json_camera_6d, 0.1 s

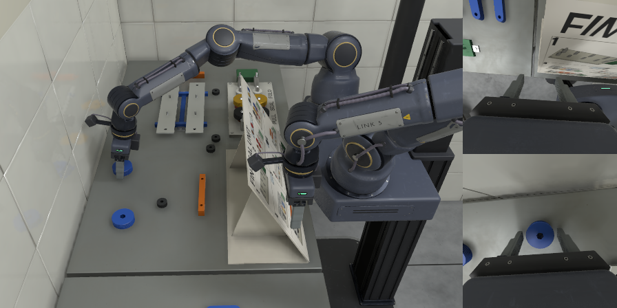R -315 33 1310, -18 75 64, -2 -65 76, 71. L 131 118 962, 0 76 65, -3 -65 76, 65. Base. Camera 1759, 0 -76 -65
{"right": {"position": [-0.315, 0.033, 1.310], "rotation": [-0.984, -0.121, -0.132, -0.021, -0.654, 0.756], "gripper": 0.071}, "left": {"position": [0.131, 0.118, 0.962], "rotation": [-1.000, 0.018, -0.023, -0.030, -0.654, 0.756], "gripper": 0.065}, "base": [0.000, 0.000, 0.000]}

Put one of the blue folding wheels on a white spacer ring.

{"right": {"position": [-0.315, 0.033, 1.310], "rotation": [-0.984, -0.122, -0.133, -0.022, -0.653, 0.757], "gripper": 0.031}, "left": {"position": [0.131, 0.118, 0.962], "rotation": [-1.000, 0.018, -0.023, -0.030, -0.653, 0.756], "gripper": 0.065}, "base": [0.000, 0.000, 0.000]}
